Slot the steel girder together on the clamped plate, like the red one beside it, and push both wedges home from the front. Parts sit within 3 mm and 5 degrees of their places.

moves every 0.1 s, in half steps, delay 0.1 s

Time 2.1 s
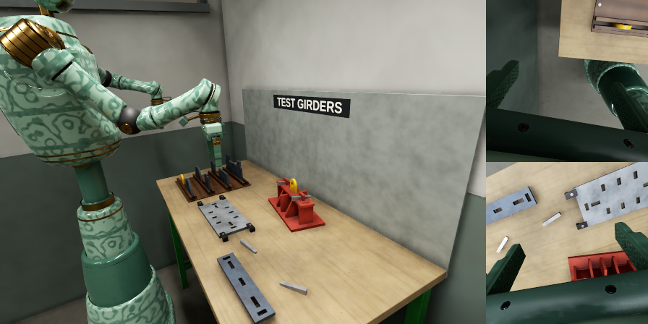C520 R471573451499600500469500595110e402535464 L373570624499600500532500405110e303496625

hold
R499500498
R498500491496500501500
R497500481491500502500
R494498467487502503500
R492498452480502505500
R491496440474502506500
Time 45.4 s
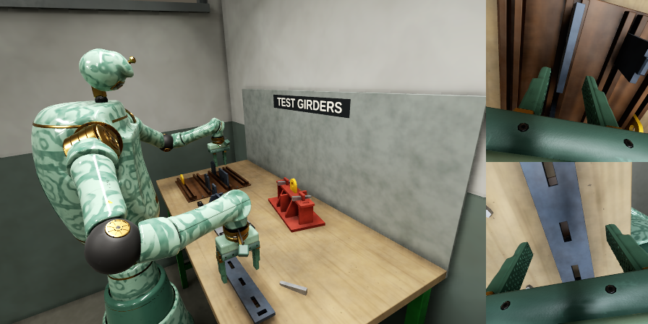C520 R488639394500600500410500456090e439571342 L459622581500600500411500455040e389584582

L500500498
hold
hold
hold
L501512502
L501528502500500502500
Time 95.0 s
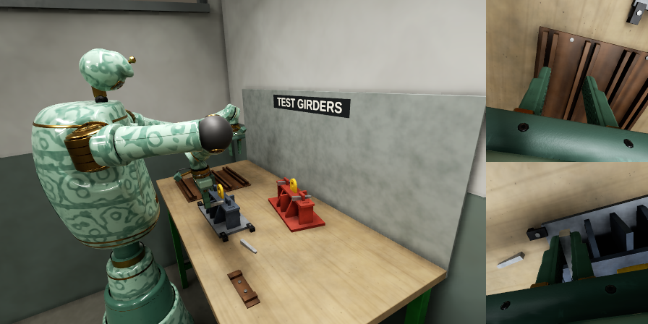C520 R456623467505600502460500592011e479539405 L481605572500600500411500455040e412569576

hold
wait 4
R495506503500494500500
R492512506500490500500
hold
hold
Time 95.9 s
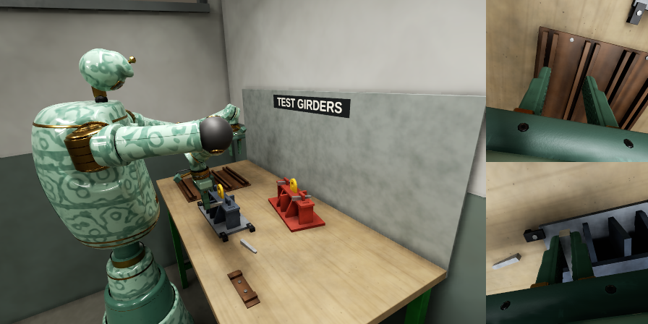C520 R455625468504600502456500590011e479540406 L481605572500600500411500455040e412569576

hold
R504504499
R510508501500498498500
R514506503
R515500506
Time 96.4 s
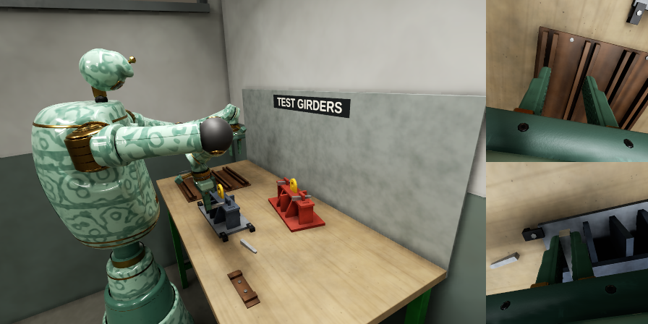C520 R457626468505600502456500590011e479540407 L481605572500600500411500455040e412569576

R516498508
R518498509
R522498512
R526498513498500501500
R528498513497500503500
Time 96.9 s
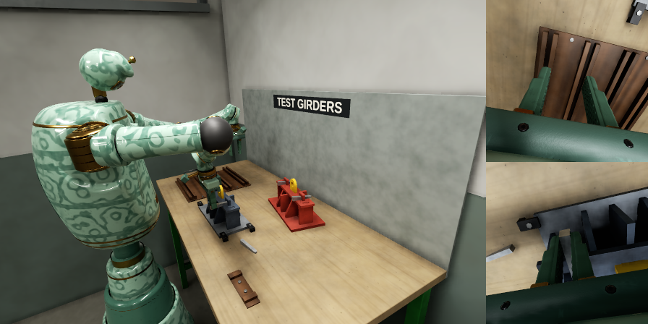C520 R462626471504600502455500590011e479540407 L481605572500600500411500455040e412569576

R528496513499500506500
R524498512
R520498509500500502500
R513498505
R507498504
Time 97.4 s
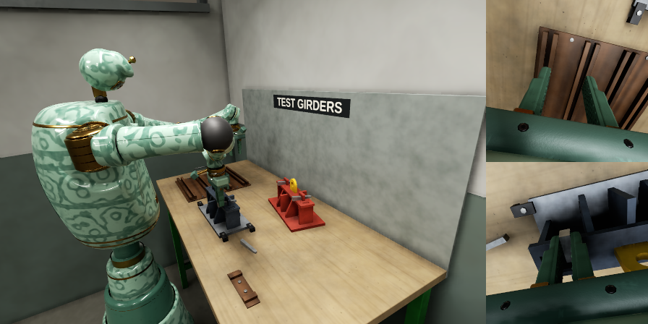C520 R469626474501600500455500589011e479540409 L481605572500600500411500455040e412569576

hold
R500498500500500500500
hold
hold
R500498500500500500523
hold
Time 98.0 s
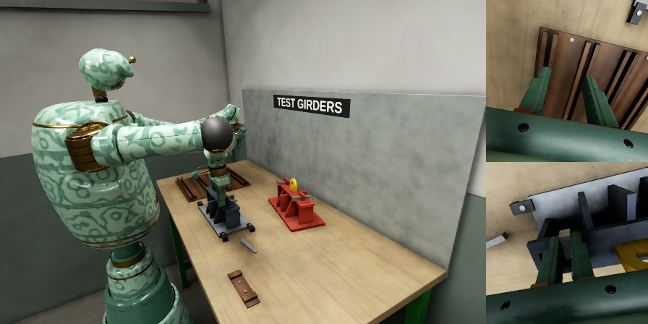C520 R470626474501600500455500589011e479540410 L481605572500600500411500455040e412569576

hold
R498500500
R498492500
R498476500
R501460496500506500511
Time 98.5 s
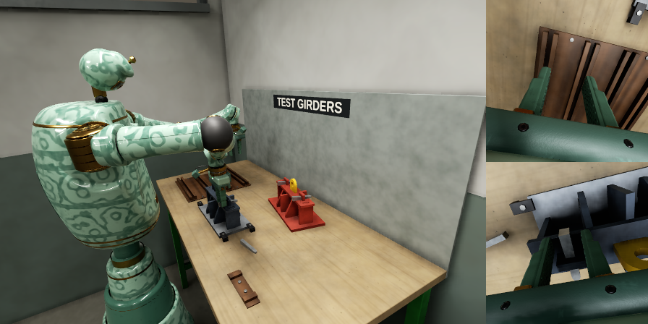C520 R470625475501600500455500589034e479540410 L481605572500600500411500455040e412569576

R505452489500512500500
R511460482500522500500
R514478477500530500500
R517494473500536500500
R518500472500538500500
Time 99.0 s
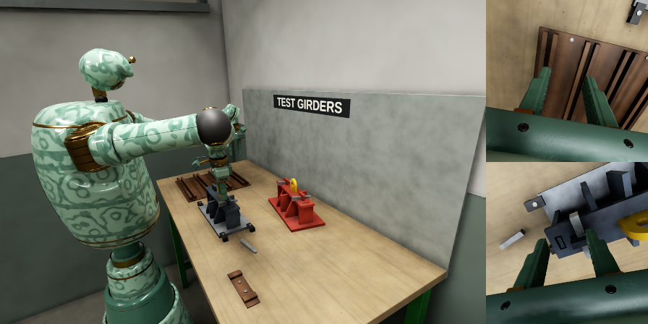C520 R472616471501600500473500596045e479534404 L481605572500600500411500455040e412569576

R518502470500538500500
R520504470500536500500
R520506472500536500500
R520506472500538500500
R518506472500538500500
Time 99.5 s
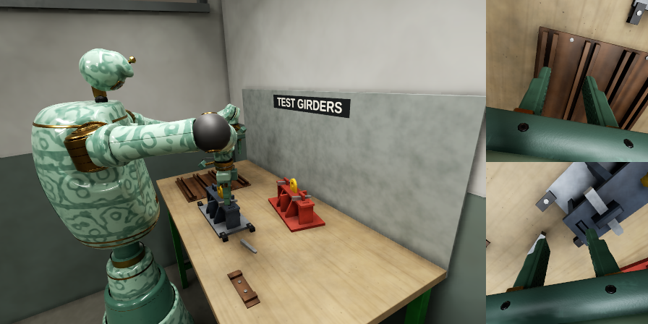C520 R478617463501600500508500600045e479536396 L481605572500600500411500455040e412569576

R518508472500538500500
R518510472500536500489
R520512472500536500500
R520514472500538500500
R518518472500538500500
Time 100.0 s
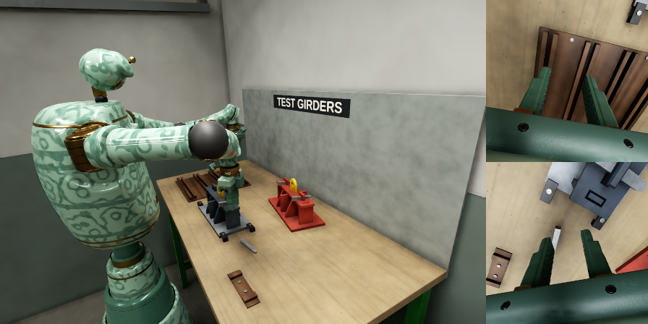C520 R483620455500600500542500591034e478539388 L481605572500600500411500455040e412569576

R518524472500536500500
R520532472500536500500
R517546473500536500511
R517562475500532500500
R511564482500524498500
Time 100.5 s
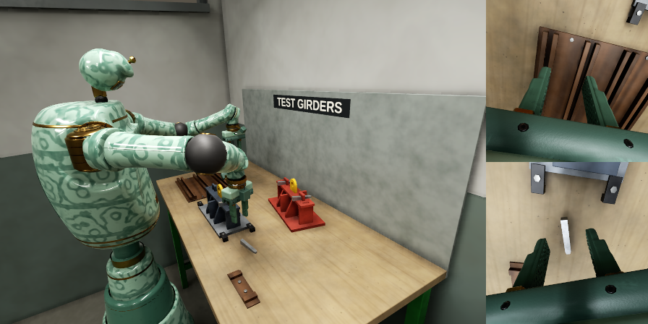C520 R488630448500600500570500571045e476545383 L481605572500600500411500455040e412569576

R506550491500512498500
R503530497
R498512500
R498502500
hold
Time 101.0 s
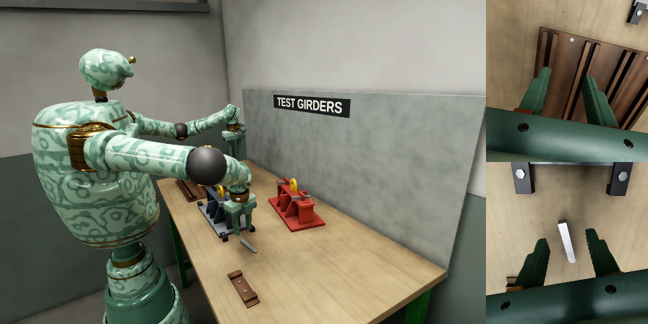C520 R489640446500600500576500565045e476552383 L481605572500600500411500455040e412569576

hold
R499510496500502500500
R498524493
R498540493
R497550495500502500500
R497544497
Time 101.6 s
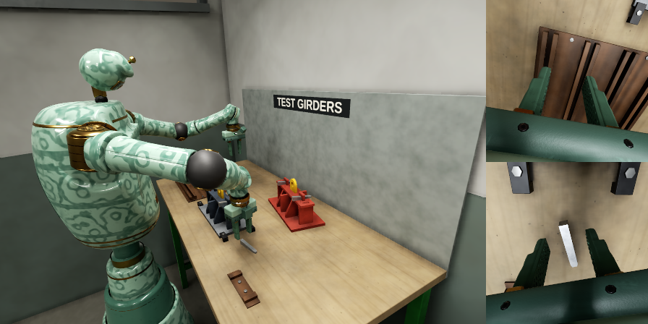C520 R489645445500600500577500564045e475555383 L481605572500600500411500455040e412569576

R498530500
R500514500
hold
hold
R498498500500500500460
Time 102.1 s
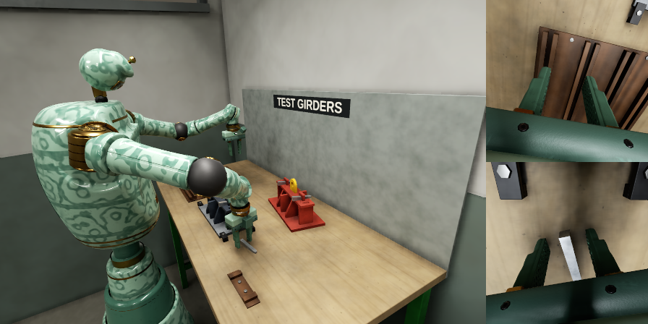C520 R489652444500600500577500564045e475559384 L481605572500600500411500455040e412569576

R498498500500500500460
R500500500500500500460
hold
R500498500
R500484500
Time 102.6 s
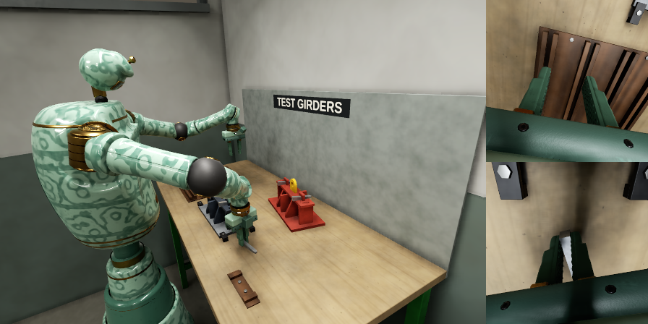C520 R489652444500600500577500564011e475559384 L481605572500600500411500455040e412569576

R500466500
R495442503500496500500
R487420509500492500500
R477410525500484500500
R465414539500476500500
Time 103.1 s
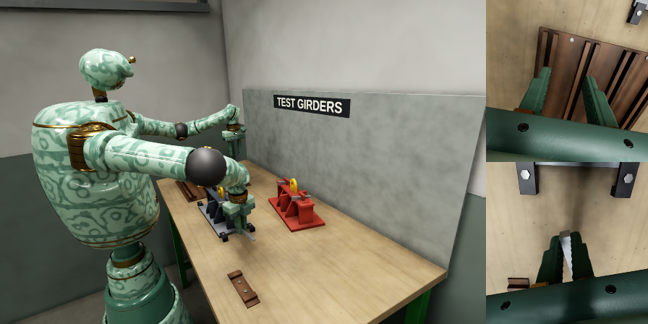C520 R488638446501600500574499567011e476552382 L481605572500600500411500455040e412569576

R456430549500468500500
R453444554500464500500
R451458555498464500500
R450468557499464498500
R450474557500464498500
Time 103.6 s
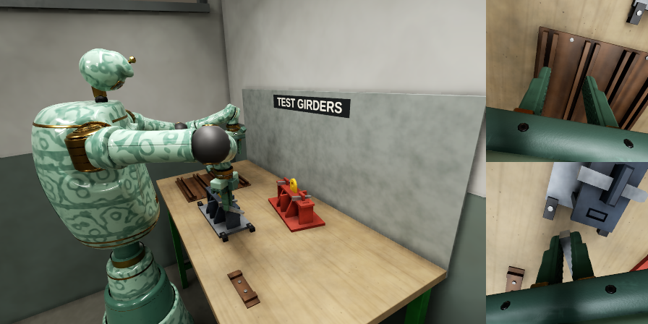C520 R476622460501600500550499586011e478542391 L481605572500600500411500455040e412569576

R451474555500464500500
R451474555500462500500
R452474558500462498500
R451476555500464498500
R451478555500464498500
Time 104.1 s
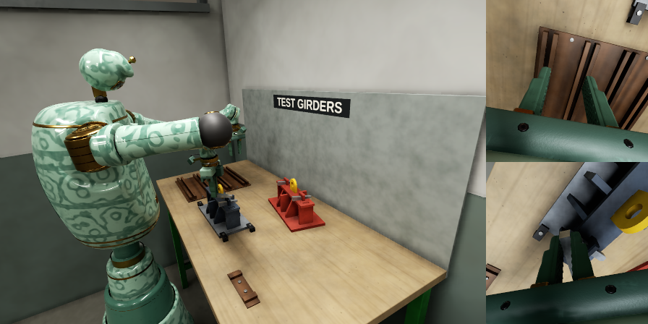C520 R462615475503600501518499598011e479537407 L481605572500600500411500455040e412569576

R453480556500464498500
R452482558500464500500
R450488557500464500500
R451494555500464498500
R453504556500464498500
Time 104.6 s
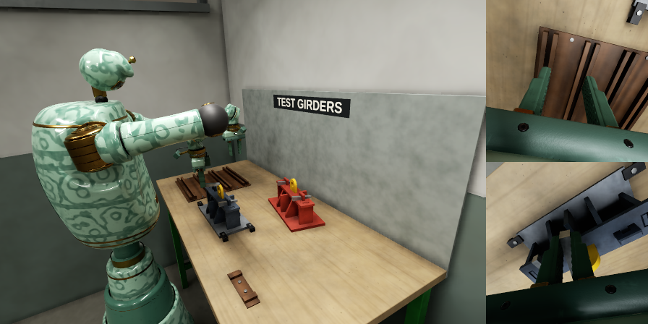C520 R449611491503600501483499599011e476533426 L481605572500600500411500455040e412569576

R453518554500464498500
R459542547500470498500
R468560537500476498500
R480556522500486498500
R492540506500494498500
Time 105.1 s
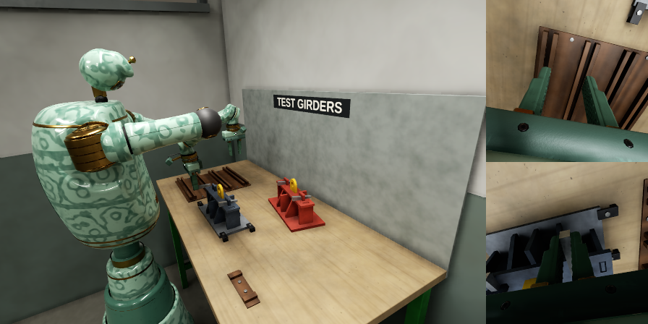C520 R439619503504600502458500591011e469538443 L481605572500600500411500455040e412569576

R498520500
hold
hold
hold
R503504503
R507508504502502500500
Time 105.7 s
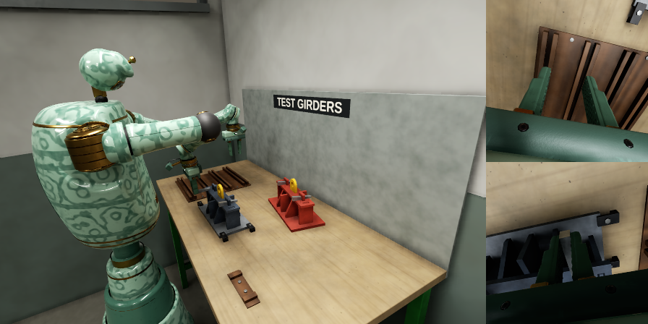C520 R438625504505600502455500590011e468542445 L481605572500600500411500455040e412569576

R509506506
R513502507
R516500508
R519498507
R520498509500500502500
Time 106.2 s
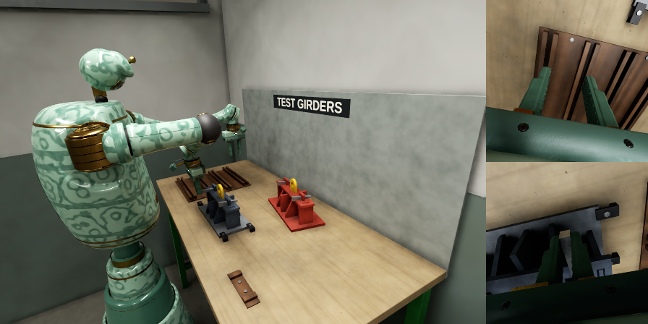C520 R442627506505600503456500590011e468543445 L481605572500600500411500455040e412569576

R526498511
R528498513497500503500
R528496513497500505500
R524496512
R520498509500500502500
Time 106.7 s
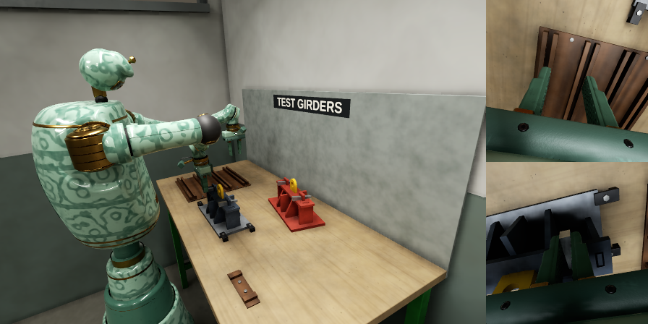C520 R449626509501600501456500590011e468543445 L481605572500600500411500455040e412569576

R513500505
R507498504
hold
R500498500
hold
hold
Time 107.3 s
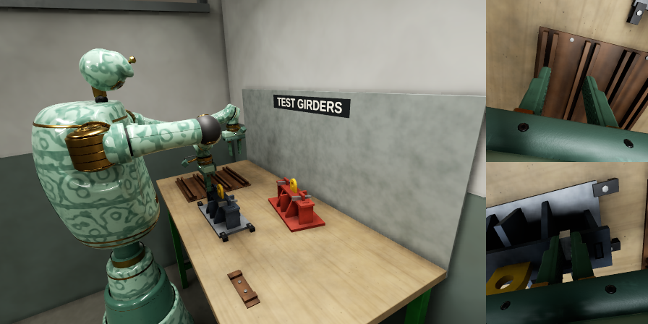C520 R452626510500600500456500590011e468544445 L481605572500600500411500455040e412569576

R500498500500500500523
hold
hold
hold
R499492498
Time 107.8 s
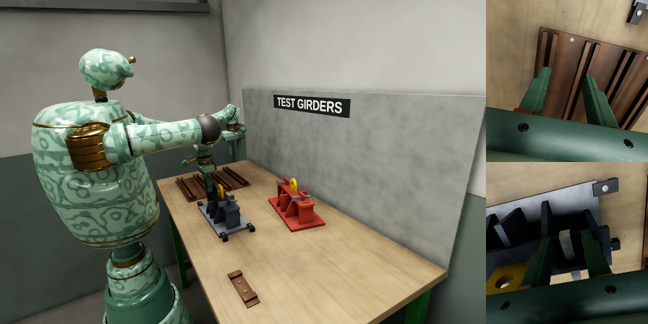C520 R452626510500600500456500590034e468544445 L481605572500600500411500455040e412569576

R499476498
R495454497500500500516
R489432495
R474422487e503454488
R454426478e504458485
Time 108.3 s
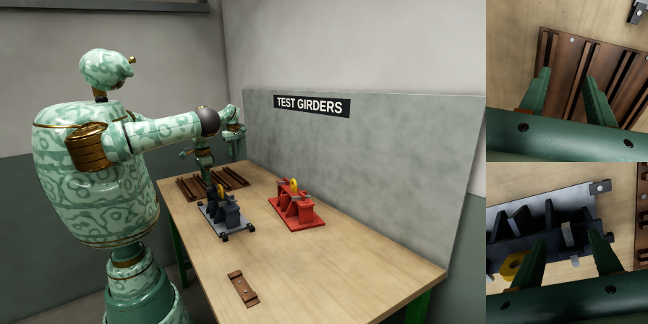C520 R450615510501600501456500590050e469537444 L481605572500600500411500455040e412569576

R449442474498500501500
R460460479
R476476490
R491492496
hold
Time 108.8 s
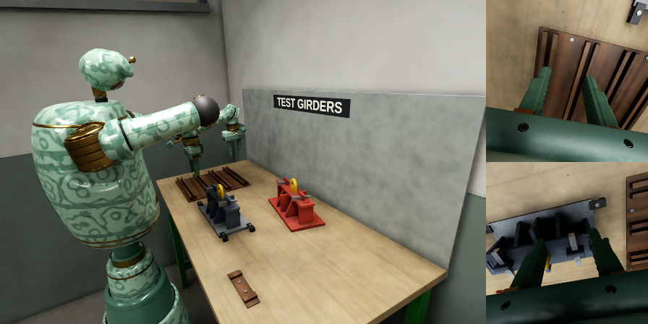C520 R440603505500600500456500590050e469529441 L481605572500600500411500455040e412569576

hold
hold
hold
hold
hold
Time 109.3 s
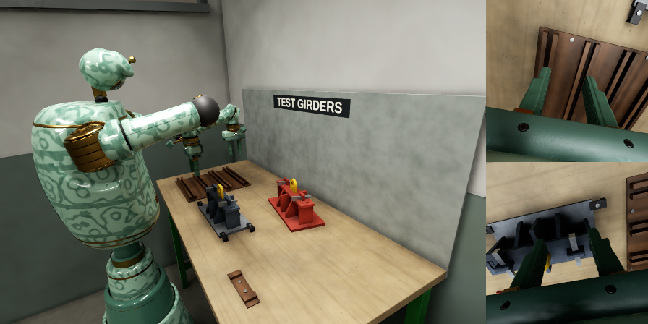C520 R441603505500600500456500590050e469529441 L481605572500600500411500455040e412569576

hold
hold
hold
hold
hold
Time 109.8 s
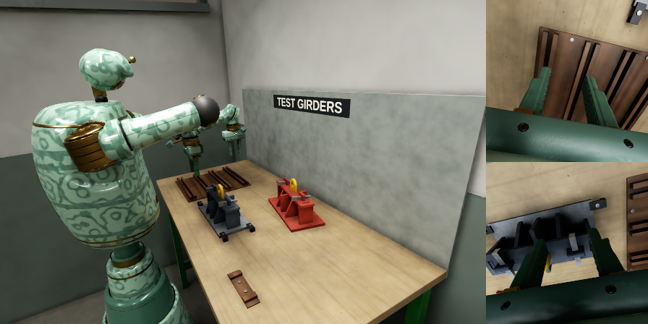C520 R441603505500600500456500590050e469529441 L481605572500600500411500455040e412569576

done
